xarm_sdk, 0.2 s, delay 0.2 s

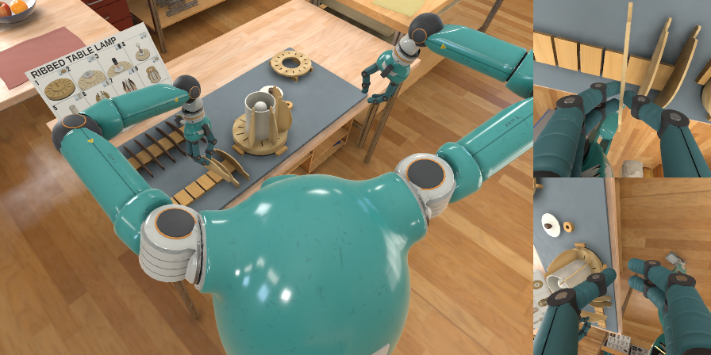R 426 -339 296, 25 20 -95, -82 -49 -31, 13, tips 0 -16 146, 12 15 147, -12 15 147. L 442 150 122, -21 -7 -97, 63 -77 -9, 0, tips 0 8 145, 12 -8 147, -12 -8 146. Base. Camera -249 160 953, 56 -17 -81, -25 -97 2
right.set_servo_cartesian([425.6, -338.8, 295.9, -161.8, 2.3, -58.4])
right.set_gripper_position(89)
right.move_thumb(0.0, -15.5, 145.6)
right.move_index(11.5, 14.7, 147.2)
right.move_middle(-11.5, 14.7, 146.9)
left.set_servo_cartesian([442.4, 150.2, 121.9, -175.0, 12.0, 40.2])
left.set_gripper_position(0)
left.move_thumb(0.0, 7.9, 145.3)
left.move_index(11.5, -7.7, 146.8)
left.move_middle(-11.5, -8.4, 146.1)
base.move(0.0, 0.0, 0.0)

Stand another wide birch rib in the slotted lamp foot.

right.set_servo_cartesian([426.0, -338.4, 295.7, -161.8, 2.3, -58.4])
right.set_gripper_position(85)
left.set_servo_cartesian([461.6, 157.8, 157.4, -162.3, 17.4, 85.7])
left.move_thumb(0.0, -4.9, 139.0)
left.move_index(11.5, 2.5, 142.2)
left.move_middle(-11.5, 0.3, 142.1)
base.move(0.2, -0.2, 0.0)
